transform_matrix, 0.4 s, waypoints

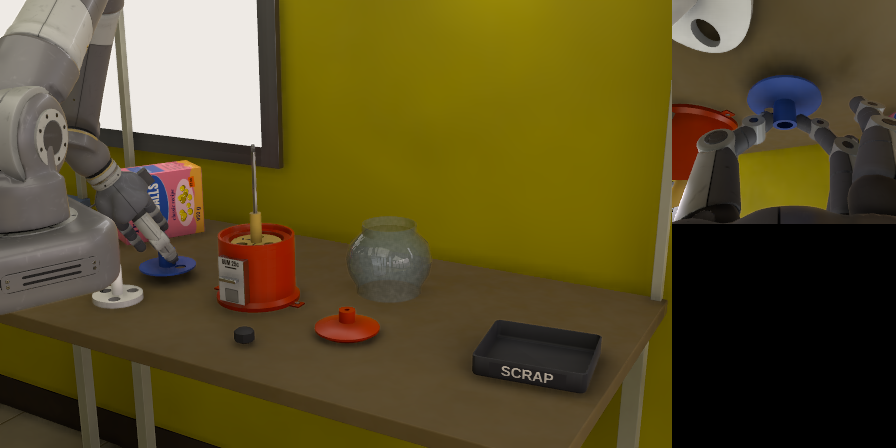R 454 400 56, 54 -7 -84, 18 98 3, 26, tips 0 -25 175, 30 94 176, 0 24 177, -30 101 174. Camera -275 -1084 591, 58 76 -29, 79 -61 -1
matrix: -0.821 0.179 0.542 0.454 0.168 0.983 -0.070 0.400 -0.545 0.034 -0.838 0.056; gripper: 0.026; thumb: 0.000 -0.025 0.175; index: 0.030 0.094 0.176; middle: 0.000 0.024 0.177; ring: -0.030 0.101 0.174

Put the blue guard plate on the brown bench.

matrix: -0.824 0.188 0.535 0.454 0.177 0.982 -0.072 0.401 -0.538 0.035 -0.842 0.038; gripper: 0.011; thumb: 0.000 -0.008 0.170; middle: 0.000 0.000 0.168; ring: -0.030 0.108 0.170
